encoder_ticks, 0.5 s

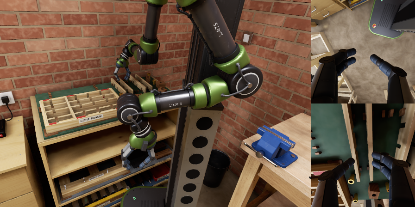R joints 72 8 82 40 -97 80, 278 -596 951, 1 0 -100, -86 -50 -1, 40, tips 0 -29 146, 12 28 147, -12 28 147. L joints 9 -48 128 0 -108 0, 134 228 971, 20 3 -98, -97 -15 -21, 32, tips 0 25 145, 12 -24 146, -12 -24 146. Torso joints 838. Base. Camera 111 739 1513, -6 -87 -49, -100 3 7
2865,2139,2978,2503,939,2963,40,0,-29,146,12,28,147,-12,28,147,2146,1503,3502,2048,819,2047,32,0,25,145,12,-24,146,-12,-24,146,838,0,0,2048

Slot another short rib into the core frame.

2891,2171,2901,2490,958,2914,40,0,-29,145,12,29,147,-12,28,147,2146,1503,3502,2048,819,2047,32,0,25,145,12,-24,146,-12,-24,146,838,0,0,2048
